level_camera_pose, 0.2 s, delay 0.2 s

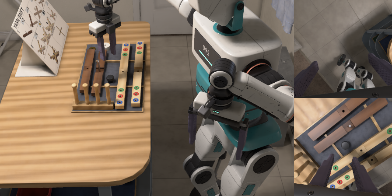R -195 1121 1609, 0 100 0, 72 0 69, 45. L 165 966 920, 0 100 0, -89 0 46, 128. Base. Camera 1287, -2 65 76, 100 3 0
R451780652500600500572500569045 L541741480500600500411500546128 B500500500

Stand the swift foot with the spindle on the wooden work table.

R444788667500600500595500531045
